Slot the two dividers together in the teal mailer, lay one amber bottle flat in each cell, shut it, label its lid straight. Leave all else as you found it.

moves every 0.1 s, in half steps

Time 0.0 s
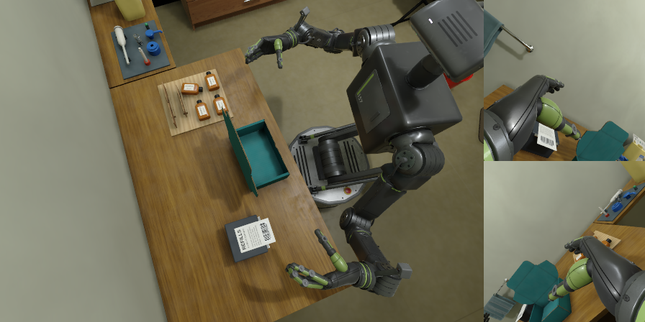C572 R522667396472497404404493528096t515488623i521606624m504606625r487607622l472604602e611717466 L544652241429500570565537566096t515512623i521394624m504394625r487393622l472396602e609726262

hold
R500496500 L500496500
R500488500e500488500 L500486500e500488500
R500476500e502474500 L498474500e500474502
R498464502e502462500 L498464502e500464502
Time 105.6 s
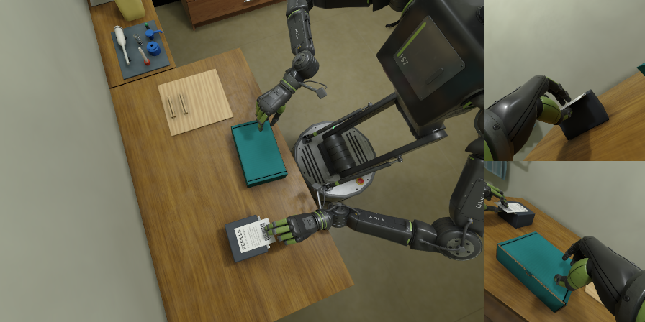C572 R521680340484593466422467447022t515521625i515572626m506544574r490540565l478539559e554646446 L525689254415546475544589513009t515466624i524442625m507441625r490460566l479461559e646664248

R400472494498474502500e481448503 Lt500496500i500505500m500504500
R410472494498478502500 L502494500t500496500i500505500m500504500
R432478497498484502500 L500484500t500496500i500505500m500504500
R454484499498488502500 L496472499t500496500i500504500m500504500
R476492500 L494460499t500499499i500502499m499500500
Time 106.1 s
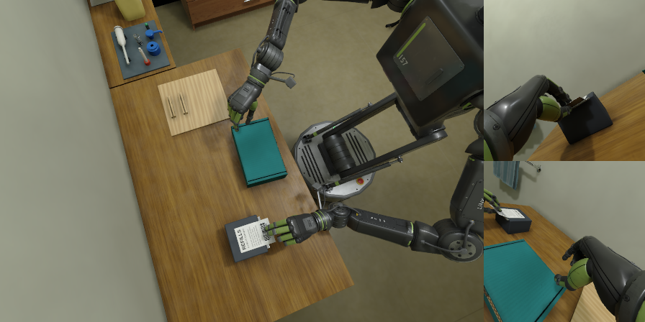C572 R502675338490592463431466436022t515521625i515572626m506544574r490540565l478539559e549634445 L524685253415546475544589513000t515461625i524447626m507447625r490460566l479461559e646663247

R492496501 L490452498t500495498i499503498m499501499r500500499l500500499
L490442498t501491496i498504497m499502498r500500497l500500497
L492430501502500502500t501489496i498505498m500504498
L508422515r500500497e503468480
L523420536499502504500r500500497l501499497e509468479
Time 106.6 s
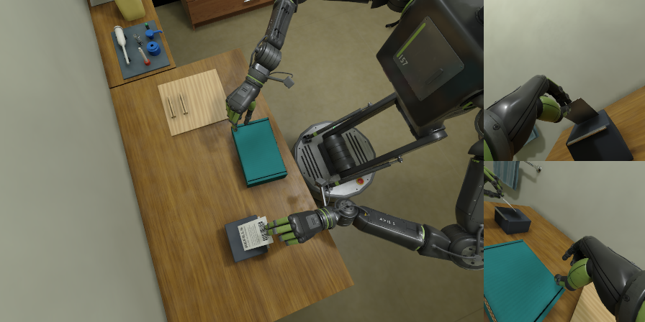C572 R502675338490592463431466436022t515521625i515572626m506544574r490540565l478539559e549634444 L524668255414545475543589514000t515460623i523449625m506448624r490460563l479461557e646658244

L526448575497502508500
L521488611496502512500r500500497
L516508628495504515500r500500497l500500498e473560544
L514510628495504515500e469560552
L516512626495504515500r500499497l500500498e468560558
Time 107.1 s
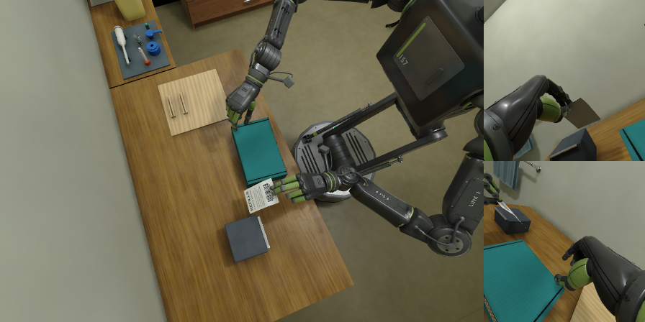C572 R502675338489592463431466436022t515521625i515572626m506544574r490540565l478539559e549634444 L528666284409535476533594510000t515460623i523449625m506448624r490460559l479460553e642666250

L518510626495502515500e469562566
L518512626496502514500e468560572
L514512626498504514500r500499499l500499499e468554576
L506522616498504510500e467546580
L495530605499502506500e467538578
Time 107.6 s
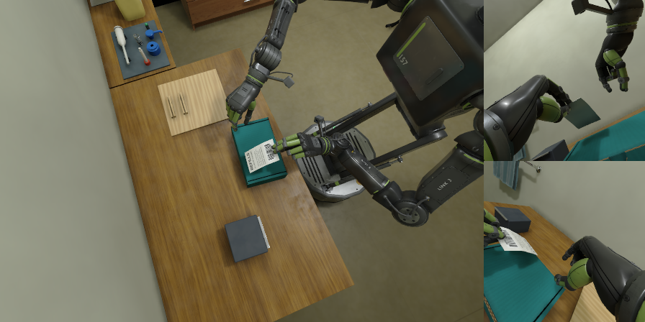C572 R502675338489592463431466436022t515521625i515572626m506544574r490540565l478539559e549634444 L530670317406524476523597507000t515460623i523449625m506448624r490458557l478459551e633682270

L491528580r499499499l500499499
L491522553
L496512526
hold
hold
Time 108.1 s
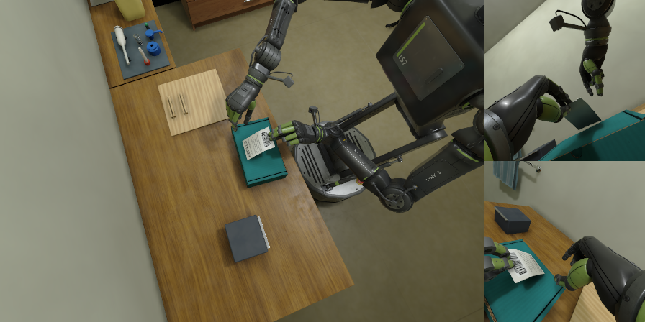C572 R502675338489592463431466436022t515521625i515572626m506544574r490540565l478539559e549634444 L528675327406523477522597507000t515460623i523449625m506448624r490458556l478458551e629686281

hold
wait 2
L502498498
R502496498 L503498496
L503498496t500492498i500503499m499504498r500499500
hold
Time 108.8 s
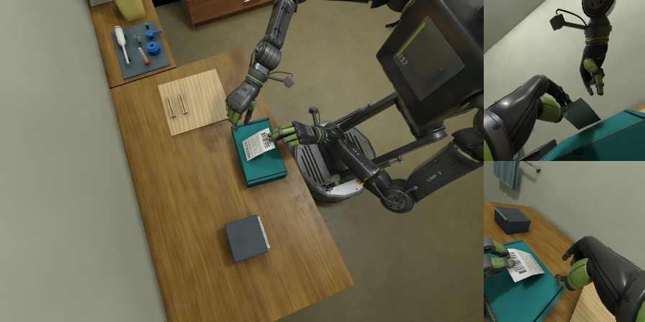C572 R502675338489592463431466436022t515521625i515572626m506544574r490540565l478539559e549634444 L528675326406523477522597507000t515460624i523448625m506448624r490457556l478458551e629686280

R502498498
hold
L502506498
L503520494498498500500
L503532494
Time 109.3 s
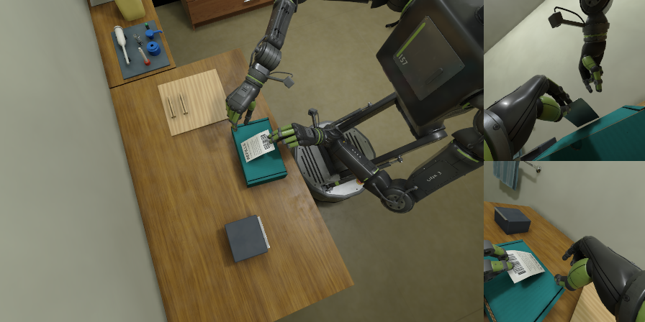C572 R502675338489592463431466436022t515521625i515572626m506544574r490540565l478539559e549634444 L528678326406523476523597506000t515460624i524448625m505448624r490457556l478458551e630686280

L507534497500498500500
L509532497503498496500
L510528500504500488500
L510518502502500488500
L506508501501500492500
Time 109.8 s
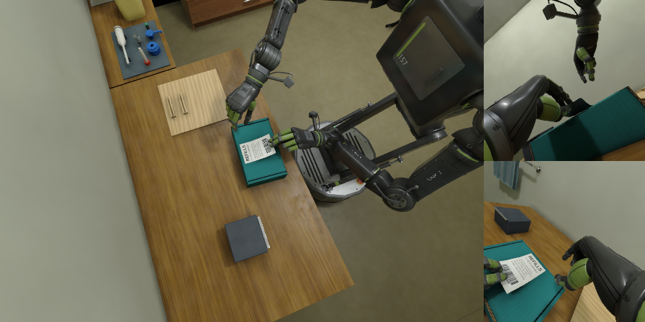C572 R502675338489592463431466436022t515521625i515572626m506544574r490540565l478539559e549634444 L530686326408530476529595508000t515460624i524448625m505448624r490457556l478458551e632687282

hold
L502498498
hold
R502502488
R501512466500498500500
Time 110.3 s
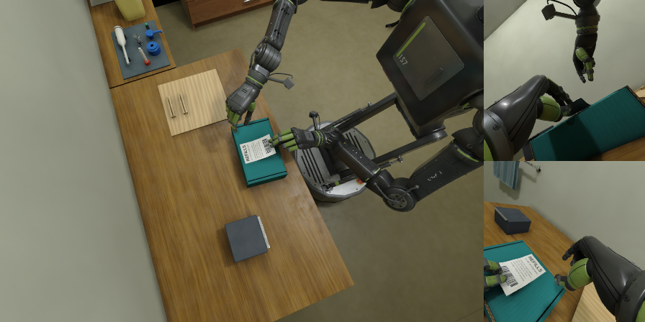C572 R502676336490592463431466436022t515521625i515572626m506544574r490540565l478539559e549634443 L530686326408531476529595508000t515460624i524448625m505448624r490457556l478458551e632687281

R501522445
R498526435
R498528435
R501532441e495520444
R505534454500498502500
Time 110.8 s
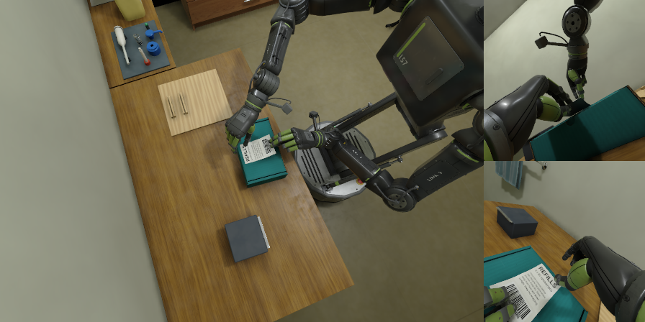C572 R502684320490592463432466435022t515521625i515572626m506544574r490540565l478539559e546640428 L530686325408531476529595508000t515460624i524448625m505448624r490457556l478458551e632687281

R505534468
R505532483
R505524493
R502514498
hold
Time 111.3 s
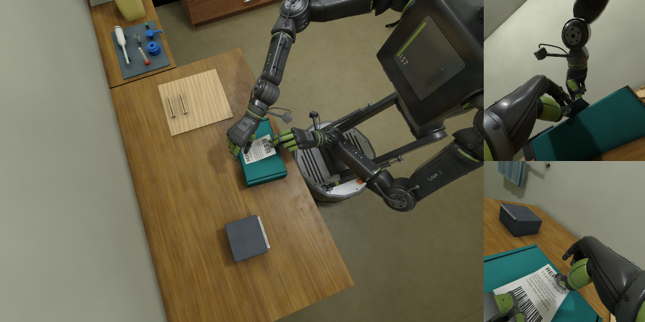C572 R502689316490592462433466434020t515523624i515572626m506544574r490540565l478539559e547644423 L530686326408530476529595508000t515460624i524448625m505448624r490457556l478458551e632687281

R502512500 Lt500491496i499505498
hold
Rt500496501
R506510503t499495501 Lt500495498i499502499m500502499
R512510504t499494501 Lt500499500i500499500m500499500
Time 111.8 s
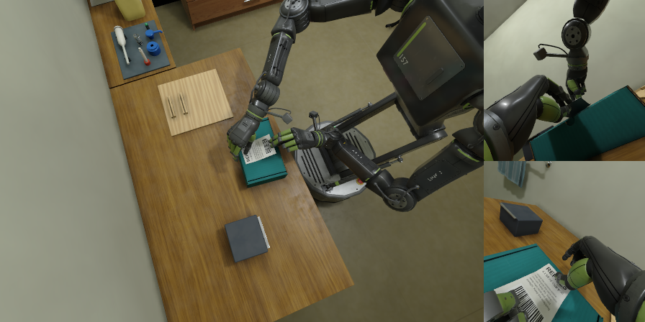C572 R503690316490592462433466434017t515526624i515572626m506544574r490540565l478539559e547644423 L530686325408530476529595508000t515460624i524448625m505448624r490457556l478458551e632687282

R517510505t499493501 Lt500502500i500497500m500497500
R521508505t500490502 Lt500504500i500495500m500495500
R525508508t501488502 Lt500508500i500491500m500492500r500501502l500501501
R525508508t501487502 Lt500509500m500493501r500500504l501502505
R523508508t501486502 Lt500508501r500501504l500501504
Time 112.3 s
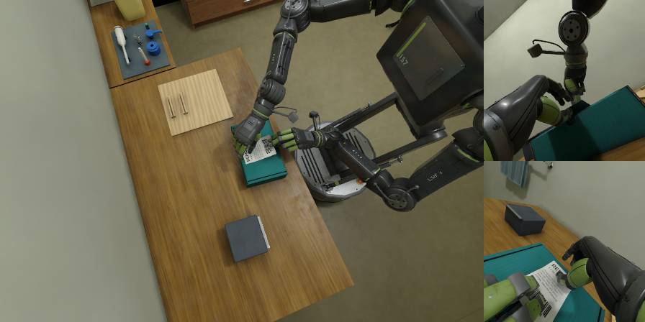C572 R507690318489592462433465434015t514527623i515572626m506544574r490540565l478539559e548646426 L530686325408531476529595508014t515469624i524439625m505440624r490457559l478460553e632687281

R521510507t502484502 Lm501498501r500503504l501502504
R519510505t502484502 Lm501499501r500503504l501501504
R514510504t502483502 Lr500501504l501501504
Rt501482501 Lr500500504l500500503
Rt501483501 Lt500499500r500500502l500500502
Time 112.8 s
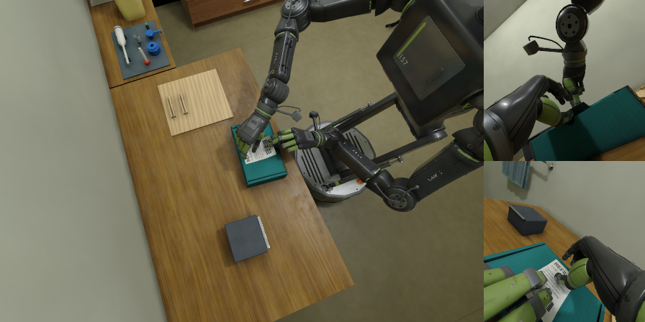C572 R510690318489592462433465434020t516523624i515572626m506544574r490540565l478539559e549647427 L530686325408531476529595508019t515472625i524438625m506438625r490460565l478461559e632687281

Lt500498500r500500502
Rt500484501 Lt500497500
R502514502 L508496503
R500514502t500484501 L514496504t500498499
R502516502 L519498505t500497499
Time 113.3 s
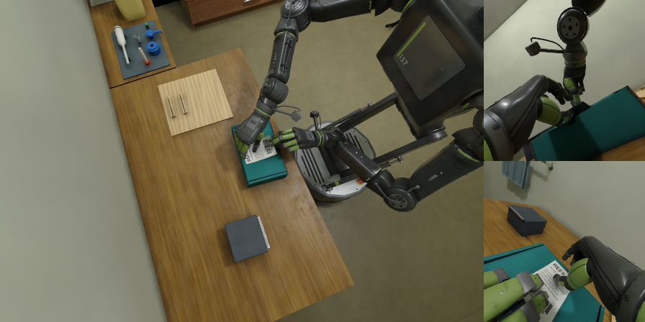C572 R509689318490592462433465434024t518519625i515572626m506544574r490540565l478539559e549647427 L531686326408530476529595508018t515471625i524438625m506438625r490460566l478461559e633687281

Rt498486500 L521498505t500496499
Rt496489500 L519498505t500496499
Rt494491500 L519498507
Rt493493500 L527498508
Rt492495500 L529498507t500499500
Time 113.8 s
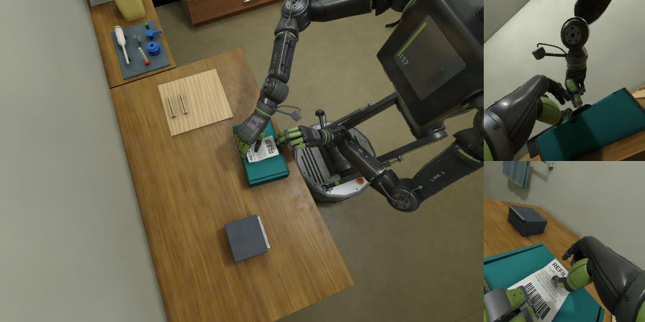C572 R510689318490592462433466434027t519516625i515572626m506544574r490540565l478539559e549647426 L537686327408530476529595508014t515467624i524438625m506438625r490460566l478461559e636688281

Rt492496500 L527498506
Rt492496500 L527500506t500501500e511500496
Rt492497500 L517500505t500501500
Rt491498500
Rt491499500
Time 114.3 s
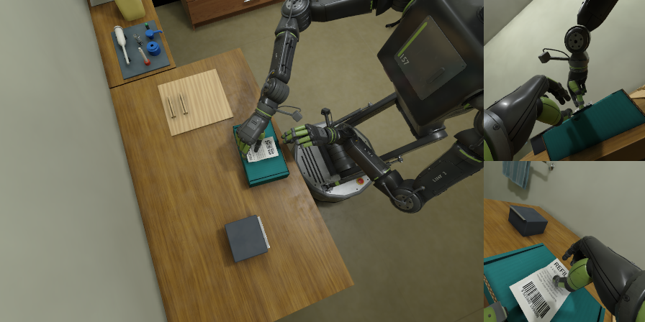C572 R510689318490592462433466434025t517518624i515572626m506544574r490540565l478539559e549647426 L542686329408530476529595508015t515468624i524438625m506438625r490460566l478461559e639688280

Rt491499500
Rt491499500
Rt491499500
Rt491499500 L496500499
Rt491499500 L496500501
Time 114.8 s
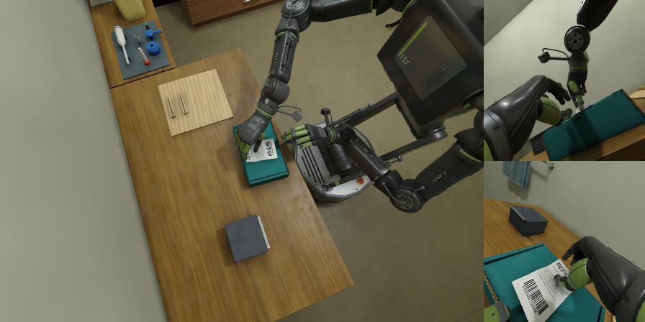C572 R510689318490592462433466434023t515519625i515572626m506544574r490540565l478539559e549647426 L541686329408530476529595508015t515468624i524438625m506438625r490460566l478461559e639688281

Rt491500500
hold
hold
R507516507 L512496476
R518516511t493499499 L524490451
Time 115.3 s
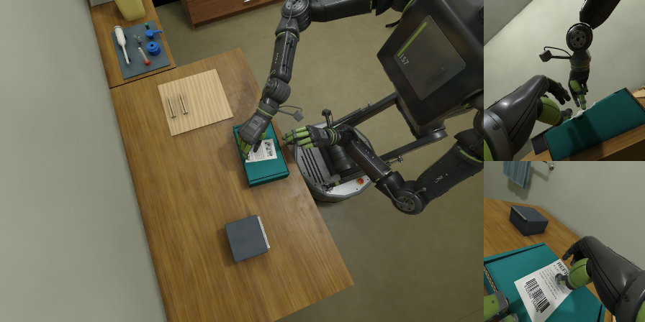C572 R512690318490592462433466434018t512525624i515572626m506544574r490540565l478539559e549647427 L543685326408530476529595508015t515468624i524438625m506438625r490460566l478461559e640688279

R526514512 L528480427503502494500
R530510513t497492500e507510517 L522472412506504487500
R535506512t499489502 L509464408512506478500
R535506510t501487502 L493460408515506472500e518432412
R535506510t503487502 L486458411515508468500e510420414
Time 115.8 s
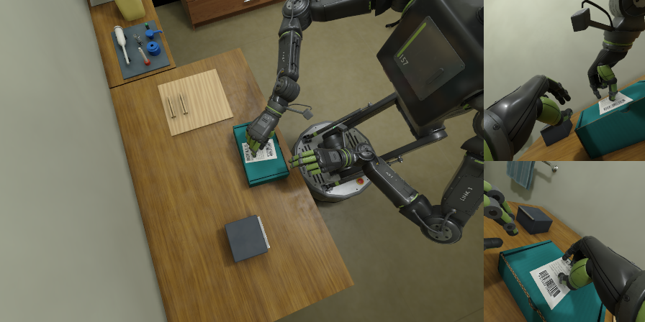C572 R518690320489592462433465434016t509527623i515572626m506544574r490540565l478539559e551650431 L546678305413546483544589514015t515468624i524438625m506438625r490460566l478461559e649675258

R533506511t504486502 L484460412515508468500e509410418
R535506512t505486502 L486460413515508468500
R535504510t505486502 L486458411515508468500
R529498509 L485460415515508468500
R521490509t504488501 L487462419515506470500
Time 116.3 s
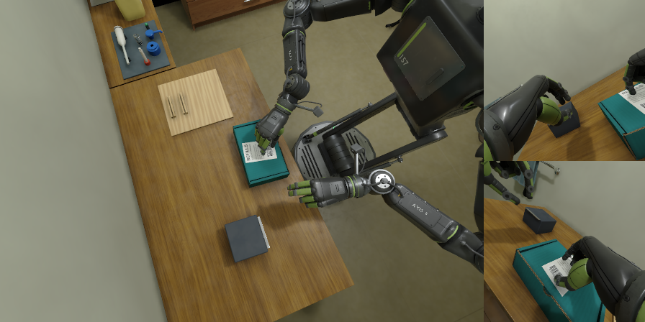C572 R526689322490592462433466434026t515517625i515572626m506544574r490540565l478539559e553652434 L542668279431573500571567521015t515468624i524438625m506438625r490460566l478461559e653649239

R507474519500502498500 L488468433512506476500
R497458534498506500500t501499500 L493476452509504483500
R487450559498510500500t499507500 L498486477506502491500
R479450582496512497500t498509499
R475448591496514497500t499508499e514456575
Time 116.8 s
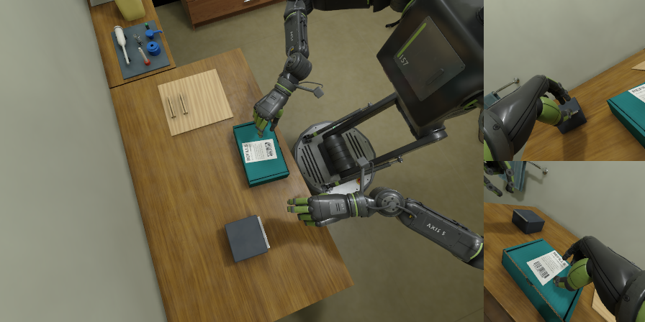C572 R523678336488592462427466441025t515518625i515572626m506544574r490540565l478539559e554647444 L541664271440580506579558522015t515468624i524438625m506438625r490460566l478461559e656637235

R478448590496514497500
R478450588498514498500t500502500
R478452584498512498500
R481462566498510500500
R486472548498508500500
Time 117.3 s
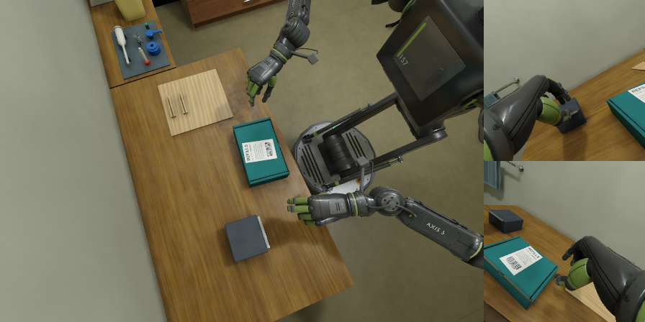C572 R517667356485591461421465450022t515521625i515572626m506544574r490540565l478539559e560636462 L541664271440580506579558522015t515468624i524438625m506438625r490460566l478461559e656637235

R494484527
hold
hold
hold
L502498500
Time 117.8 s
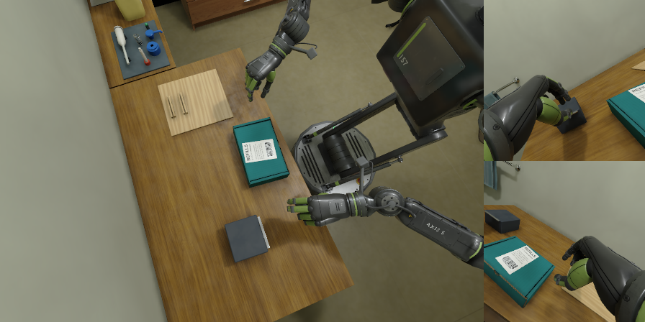C572 R515665359485591461420466451022t515521625i515572626m506544574r490540565l478539559e561635465 L541664271440580506579558522015t515468624i524438625m506438625r490460566l478461559e655637235

hold
hold
hold
hold
hold
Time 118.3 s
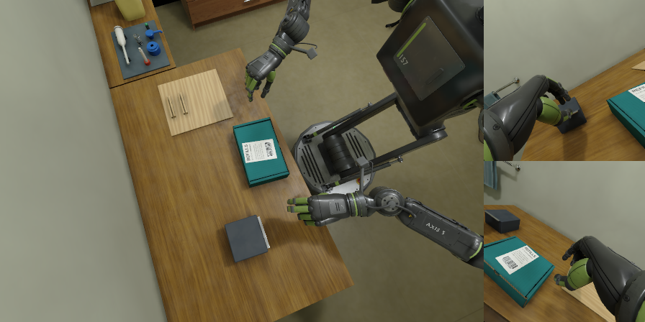C572 R516665359485591461420466451022t515521625i515572626m506544574r490540565l478539559e561635465 L541664271440580506579558522015t515468624i524438625m506438625r490460566l478461559e656637235

done
